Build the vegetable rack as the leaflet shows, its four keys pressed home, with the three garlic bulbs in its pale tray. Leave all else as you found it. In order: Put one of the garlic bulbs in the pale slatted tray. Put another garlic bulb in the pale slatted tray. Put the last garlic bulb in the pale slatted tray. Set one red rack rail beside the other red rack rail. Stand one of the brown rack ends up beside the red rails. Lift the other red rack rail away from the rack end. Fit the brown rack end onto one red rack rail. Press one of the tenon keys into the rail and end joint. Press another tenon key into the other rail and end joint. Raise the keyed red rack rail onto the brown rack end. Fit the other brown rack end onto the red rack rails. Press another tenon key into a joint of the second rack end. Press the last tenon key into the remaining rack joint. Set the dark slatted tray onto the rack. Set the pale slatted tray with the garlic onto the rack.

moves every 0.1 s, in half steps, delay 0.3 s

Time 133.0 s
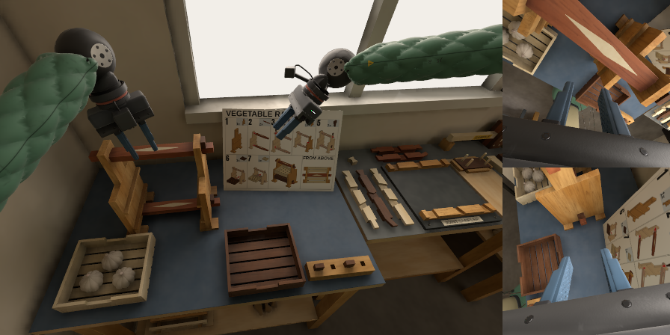C546 R523605385440579488491508599040e666527340 L442597353521597493585485550035e399579239

R606522513484508515500 L580524477513562485500
R609524515481508515500 L583528477515564483500e511526523
R606524515481508515500 L581528478515562483500
R606528518480508516500 L581530478513562485500
R601528522478508518500 L580530479514562486500
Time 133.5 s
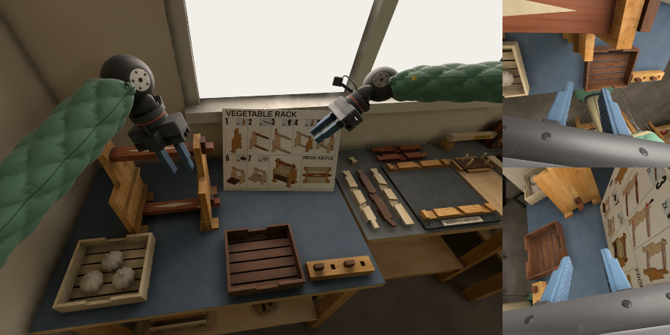C546 R552612390429568483497521598040e695543337 L463605347530595488594469491035e400587240

R600536529476508518500 L580532479514564486500
R591542538476508518500 L580532479514564486500
R579552549478508515500 L578534481513564488500e523530542
R568564554483506514500 L580534479513564488500
R544562549490502510500 L575532481513562488500
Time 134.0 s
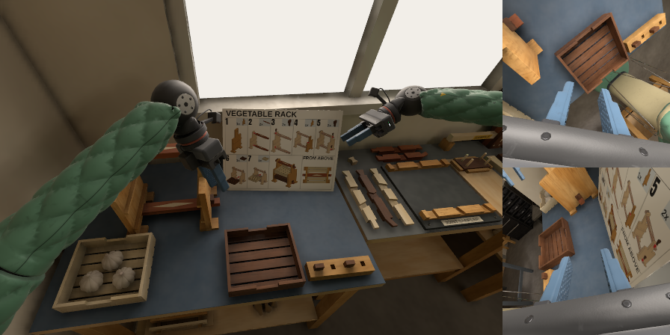C546 R579621397418552476499541591040e718563329 L485614341534592481567462436035e403594246

R524564543496502501500 L577536482513564488500
R502546528 L574536482512564489500
R487532512 L575536481509564489500
R489516503 L575536481506564489500e545524562
R493504498 L577538482505564487500e542500562
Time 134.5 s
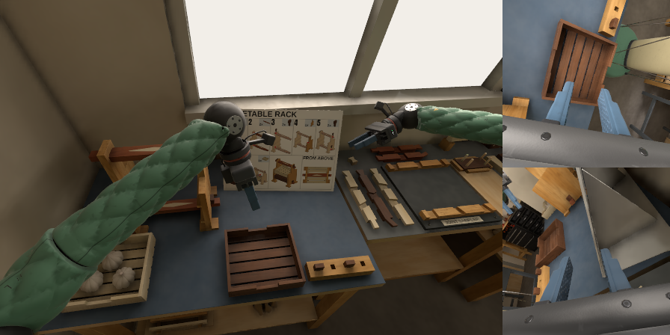C546 R593638411413542474499551586040e719579330 L507624337530591473513468406035e409602256

L575536483505564487500e545496562
L574536482503566486500e547490563
L570538483500564483500e552506561
L570540483499564482500e552500561
Re483504511 L566544479498562480500e552504555
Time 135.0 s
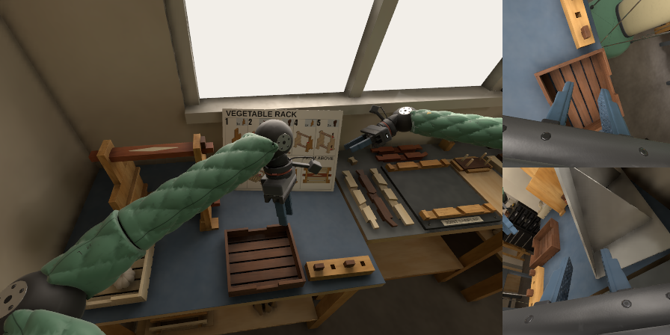C546 R591642412413543474499551586040e716581331 L528635333520590461452475416035e420606272

L561544477498562477500e553514549
L554548473496560476500e544510541
L543550470496554476500e540520531
L529542472499542479500e528534515
L515534475499530482500e514534503
